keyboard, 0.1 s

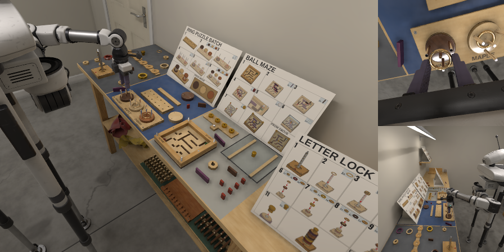R -290 598 981, 0 100 0, 62 0 -78, 38. Base. Camera 696, 3 66 75, 100 -4 0

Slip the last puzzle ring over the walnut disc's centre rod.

> a1 x10
